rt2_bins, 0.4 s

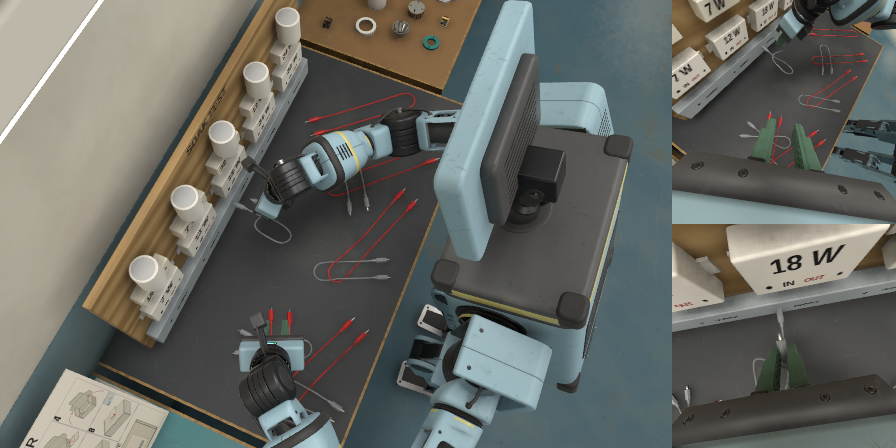R 585 32 137, 41 1 -91, 4 -100 0, 11. L 405 310 291, 27 -58 -77, -91 -41 -1, 24. Base. Camera 219 489 1446, 13 -34 -93, -92 -39 1

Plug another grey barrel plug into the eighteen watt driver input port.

0 80 120 88 129 112 162 254 128 128 128 128 128 128 199 128 128 128
